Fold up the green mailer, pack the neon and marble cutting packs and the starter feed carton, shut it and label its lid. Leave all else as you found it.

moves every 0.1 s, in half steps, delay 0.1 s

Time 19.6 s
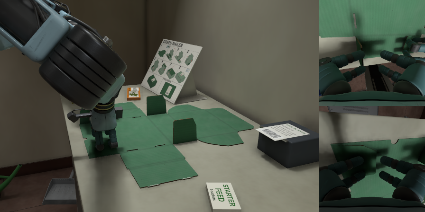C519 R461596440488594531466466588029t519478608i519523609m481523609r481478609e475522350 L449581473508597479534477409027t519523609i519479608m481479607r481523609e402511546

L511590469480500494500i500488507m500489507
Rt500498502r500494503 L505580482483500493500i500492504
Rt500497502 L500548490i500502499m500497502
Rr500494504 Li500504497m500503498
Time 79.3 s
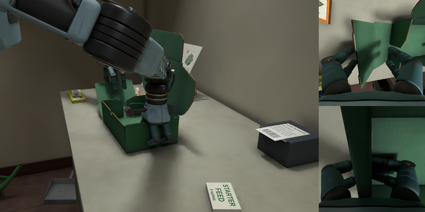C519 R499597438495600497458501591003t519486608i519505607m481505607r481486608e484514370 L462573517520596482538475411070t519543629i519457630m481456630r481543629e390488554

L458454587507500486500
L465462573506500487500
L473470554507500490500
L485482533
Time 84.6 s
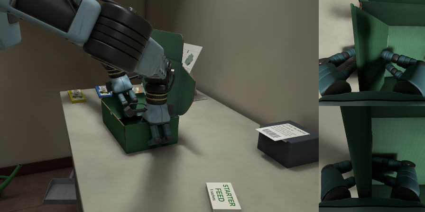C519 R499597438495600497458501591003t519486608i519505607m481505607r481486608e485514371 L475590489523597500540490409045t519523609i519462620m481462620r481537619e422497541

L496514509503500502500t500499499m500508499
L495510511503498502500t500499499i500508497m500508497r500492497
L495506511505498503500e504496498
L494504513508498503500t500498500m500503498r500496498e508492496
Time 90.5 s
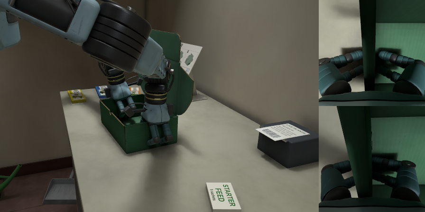C519 R498597438496600497457501590003t519486607i519505607m481505607r481486608e484514371 L473596492518598507543499410028t519521608i519477608m481478608r481519607e425499538

L502516501i500501501
L502510501
L501500503
L499494502
L498492499504498498500
L497494498504496498500
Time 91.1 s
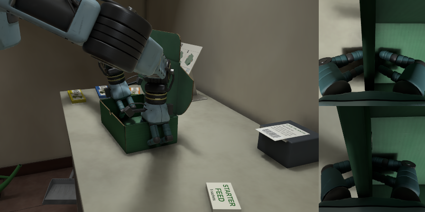C519 R499597438496600497457501590003t519486607i519505607m481505607r481486608e484514371 L473595492518598507543499410026t519521609i519479609m481479609r481521609e424499538

hold
L498504496
L499512497
L499520497
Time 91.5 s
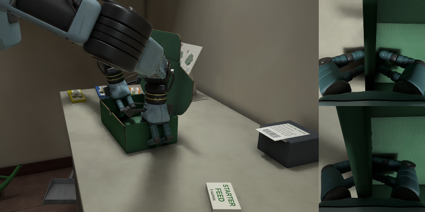C519 R499597438496600497458501591003t519486607i519505607m481505607r481486608e484514371 L472595492519598509544500410026t519521609i519479609m481479609r481521609e424499538

L498526499
L500528500
L499530502
hold
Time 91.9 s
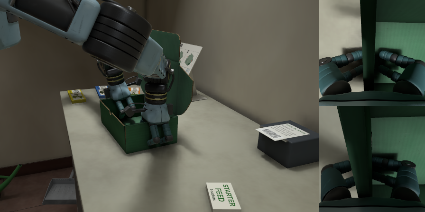C519 R498597438496600497457501590003t519486607i519505607m481505607r481486608e484514371 L472596491518598508544500410026t519521609i519479609m481479609r481521609e425500538

hold
L501522503
L501514503
L501510503
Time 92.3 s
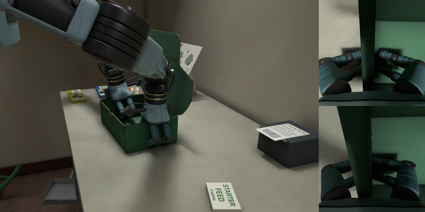C519 R498597438496600497457501590003t519486607i519505607m481505607r481486608e484514371 L472596491517598508544499410026t519521609i519479609m481479609r481521609e425500537

L501510503
L501510503
hold
hold
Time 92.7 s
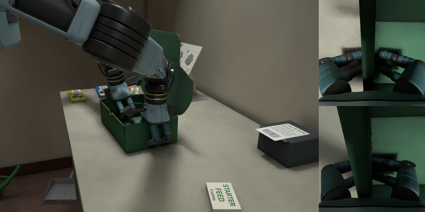C519 R499597438496600497457501591003t519486607i519505607m481505607r481486608e484514371 L472596491517598508544500410026t519521609i519479609m481479609r481521609e425500538

R499508494499498504500t500506496i500492493m500492493r500510492 L499502502t500509505i500491505m500491505r500509505
R499504494t500501500i500501500m500499500r500499500 L499492502
R499502494t500498500i500502500m500502500r500498500 L497476501r500508504
R499500494501498503500t500496500i500504500m500504500r500496500 L492458497
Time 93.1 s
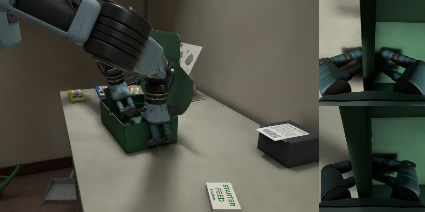C519 R499597438495600496457501590004t519485608i519506608m481506608r481485608e485514371 L472595492518598509544500410038t519527613i519473613m481473613r481526612e425499538

R499500494t500490501i500516500m500516500r500491500 L489430495
R498496496501500503500t500480510i500525505m500527505r500481508 L487408494e487448520
R496482495t500488507i500520506m500520506r500488506 L486396493
R493462493t500496502i500511504m500511504 L486396493
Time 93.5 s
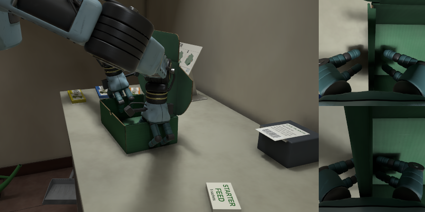C519 R499596438495600496456501590029t519474612i519520610m481520610r481476611e485513370 L471586491519598509544500410043t519530614i519470614m481470614r481530614e422494541

R488432492t500502499i500503502r500499500 L487410494
R486408493t500501499i500501501m500501501 L491432496
R486394493 L492460497
R487394494 L497480498
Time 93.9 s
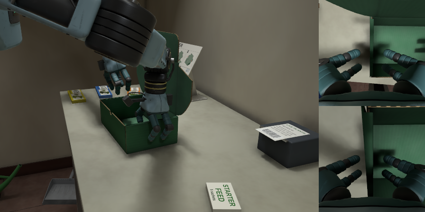C519 R497587437494600497456500590044t519470614i519530614m481530614r481470614e486510367 L469570490519598509544500410044t519530614i519470614m481470614r481530614e419486544

R489410495
R491432496
R493458496
hold
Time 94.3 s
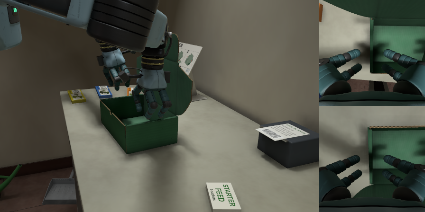C519 R496571436494600497456500590044t519470614i519530614m481530614r481470614e487504363 L469568490519598509544500410044t519530614i519470614m481470614r481530614e419485544

hold
hold
hold
hold
hold
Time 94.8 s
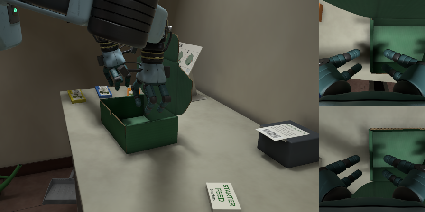C519 R495569436494600497456500590044t519470614i519530614m481530614r481470614e487503363 L469568490519598509544500410044t519530614i519470614m481470614r481530614e419485544

L497500501
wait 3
Lt500501501
Lt500505506i500495506m500495506r500505506
Lt500516514i500484514m500484514r500516514
Lt500527515i500472516m500472516r500528516
Lt500526510i500471511m500471511r500529511
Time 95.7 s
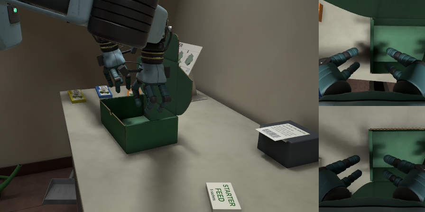C519 R495569436494600497456500590044t519470614i519530614m481530614r481470614e487503363 L469568490519598509544500410065t519541625i519460624m481460624r481540624e419485544

Lt500516504i500482505m500482505r500518505
Lt500509501i500489501m500489501r500511501
Lt500505500i500495500m500495500
hold
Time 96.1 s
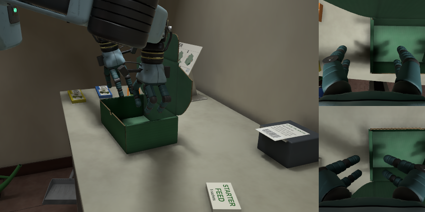C519 R495569436494600497456500590044t519470614i519530614m481530614r481470614e487503363 L469568490519598509544500410112t519565632i519436631m481436631r481565631e419485544

hold
Rt500495505i500505505m500505505r500495505
Rt500484513i500516513m500516513r500484513
Rt500473516i500528516m500528516r500472516
Rt500474511i500529512m500528512r500471512
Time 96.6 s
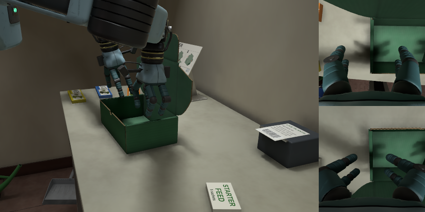C519 R495569436494600497456500590065t519458624i519540623m481540623r481460623e487503363 L469568490519598509544500410112t519566631i519434631m481434631r481566631e419485544

Ri500518506m500518506r500482506
Rt500491501i500510501m500510501r500490501
Rt500496500
hold
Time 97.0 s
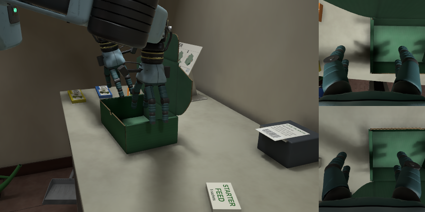C519 R495569436494600497456500590111t519435632i519564632m481564632r481436632e487503363 L469568490519598509544500410112t519566631i519434631m481434631r481566631e419485544

R499500497t500504500i500496500m500496500r500504500 L494500501t500495500i500505500m500505500r500495500
R507498486501492498500e501490491 L489498509500494500500
R519496469501484498500 L478498521499486502500t500496500i500505500m500505500
R537492445501472498500t500503499i500497499m500497499r500503499 L463496540498474503500t500497500i500504500m500504500r500497500
R553488422501462498500t500502500i500496501m500496501r500504501 L448494559497464505500i500504501m500504501r500497501
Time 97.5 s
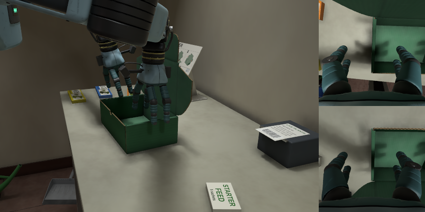C519 R497569434494600497453500588106t519439632i519561632m481561632r481439632e487502361 L468568492518598510547500412107t519561631i519439631m481439631r481562632e417485545

R565488404501452498500t500502500i500499500m500499500r500501500 L433494578497452505500t500494501i500509502m500509502r500491502e414496541
R573488390502444497500t500503501i500495501m500495501r500505501 L421494591496444507500t500499500i500502500m500502500r500499500e393498541
R577492383502440497500t500499499i500502499m500502499r500499499 L414494599496438507500t500496501i500506501m500506501r500495501e373502537
R580496383502440497500t500503501i500496501m500496501r500504501 L409496602493434507500t500502499i500496498m500496498r500503498e360506528
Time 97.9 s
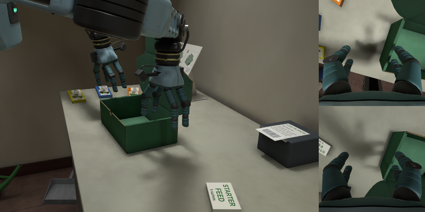C519 R507567420496600497432500574100t519441632i519558632m481558632r481442632e485498350 L458567504513598511567499426096t519557632i519445633m481445633r481556633e403485551

R580504383502440497500t500499499i500502499m500502499r500498499 L409498605493434507500i500496499m500496499e353508516
R579516384502438497500 L408500607494434505500
R575542389502438497500 L408502607494434505500
R568564396502440497500 L408504607492432504500
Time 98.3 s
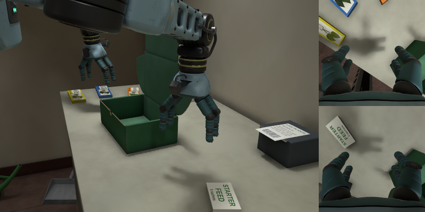C519 R521568400498600498411499546100t519442631i519558632m481558632r481442631e480496339 L443566521506599510590499456100t519559631i519442631m481442631r481559631e378486555

R560574408502444497500 L410516604492432504500
R552572419502448497500 L414532599493434503500
R542558439502458497500 L418552592492434502500e419510467
R530542455501470498500 L424566586493436500500e443508473
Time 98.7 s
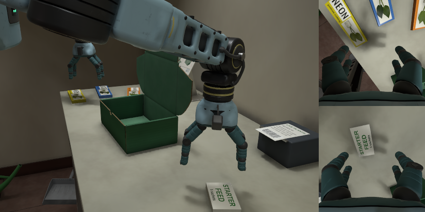C519 R532579384499600500401499514102t519441631i519559631m481559631r481441631e478499337 L428569538501600506600499493101t519559631i519441631m481441631r481559631e356489550

R517524475 L434568576493442500500e465500484
L443562566496450499500
L457548548497462501500
L468534534497474501500
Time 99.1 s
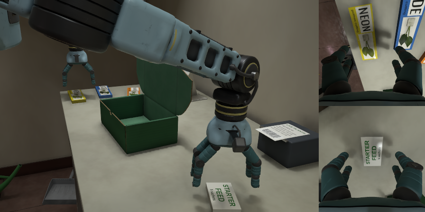C519 R536584379499600500400499501102t519441631i519559631m481559631r481441631e478500338 L417580551500600501596500527101t519559631i519441631m481441631r481559631e349489546

R498500499 L480518518500486500500
hold
L496502502
hold
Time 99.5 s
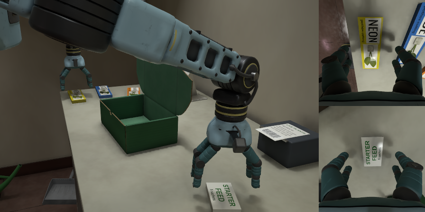C519 R536584379500600500400500501102t519441631i519559631m481559631r481441631e478501338 L413584556500600500592500538101t519559631i519441631m481441631r481559631e348489546

L500500500500500500500
hold
L498498499
L498504499t500488500i500511500m500511500r500488500
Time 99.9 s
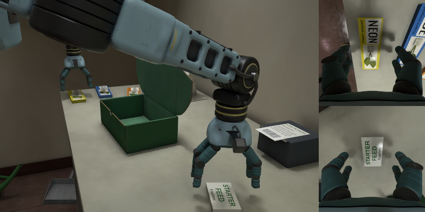C519 R536584379500600500400500501102t519441631i519559631m481559631r481441631e478501338 L413584556500600500592500538101t519559631i519441631m481441631r481559631e348489546

L497514498500498500500
L496530499t500488500i500511500m500511500r500488500
L496544499t500488500i500510500m500510500r500488500
L497546501t500488500i500511500m500511500r500488500e535496519
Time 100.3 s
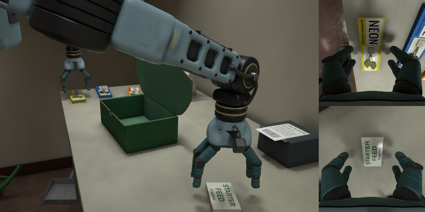C519 R536584379500600500400500501102t519441631i519559631m481559631r481441631e478501338 L412587556500600500592500539077t519546631i519452632m481452632r481547631e349489547

L498540499t500488500i500511500m500511500r500488500e535496516
L498526499t500489500i500511500m500511500r500488500e524496511
Lt500495500i500511500m500511500r500495500
Lt500501500i500499500m500499500r500495500
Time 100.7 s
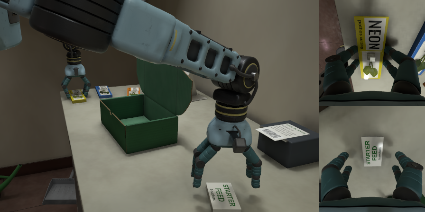C519 R536584379500600500400500501102t519441631i519559631m481559631r481441631e478500338 L412594556500600500592500539054t519533631i519463632m481463632r481534631e355489549

Lt500496499i500504499m500504499
Lt500492498i500509498m500509498r500490498
Lt500490498i500513498m500513498r500488498
hold
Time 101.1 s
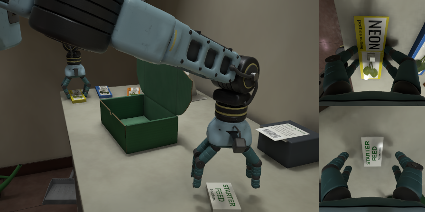C519 R536584379500600500400500501102t519441631i519559631m481559631r481441631e478501338 L412594556500600500592500539053t519533631i519464631m481463631r481533631e355488549

Lt500492499
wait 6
L499480497
L501458496
L507432486
L514414473500498500500
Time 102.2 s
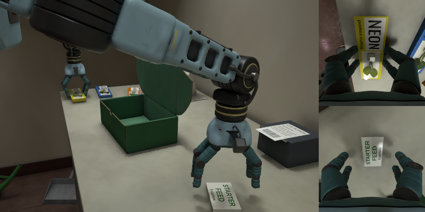C519 R536584379500600500400500501102t519441631i519559631m481559631r481441631e478501338 L413591556500600500592500539053t519532631i519464631m481464631r481532631e353488549

L527408450
L539410428500498500500
L551418411
L557430401
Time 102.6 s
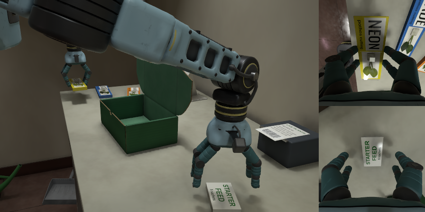C519 R536584379500600500400500501102t519441631i519559631m481559631r481441631e478501338 L416577549500600500592500540053t519532631i519464631m481464631r481532631e349487546

L561448392
L565466387498498499500
L565482382
L567492381
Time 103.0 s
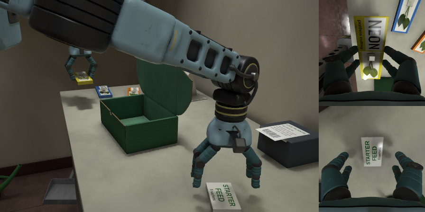C519 R536584379500600500400500501102t519441631i519559631m481559631r481441631e478501338 L427567532500600501591500541052t519532631i519464631m481464631r481532631e357487550

L569496380e645512521
L571498381500498500500e656506512
L575500386e658506499
R498500499500498500500 L581500391e660508481
